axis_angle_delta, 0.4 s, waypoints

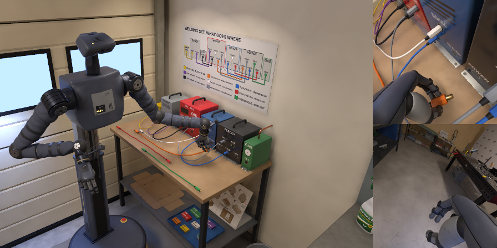R 289 -201 985, 16 10 -98, 86 -50 9, 23, tips 15 28 124, 24 66 126, 6 66 125, -10 41 66, -22 39 60. L 336 622 887, 42 7 -91, 89 -25 39, 15, tips 14 -31 124, 24 -59 125, 6 -61 125, -10 -43 56, -22 -42 51. Base. Camera 1409 -786 1938, -60 67 -44, 73 68 3

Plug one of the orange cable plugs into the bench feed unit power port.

right gripper: 2.3; thumb: 0.0 0.0 0.0; index: 0.0 0.0 0.0; middle: 0.0 0.0 0.0; ring: 0.0 0.0 -0.1; little: 0.0 0.0 0.0
left position: 0.7 2.9 -1.6; rotation: -0.04 -0.26 0.97 8.4; gripper: 0.0; thumb: 0.5 -1.8 -0.5; index: -0.2 0.9 -0.3; middle: -0.1 0.9 -0.3; ring: 0.0 0.0 0.0; little: 0.0 0.0 0.0
base: 0.0 0.0 0.0
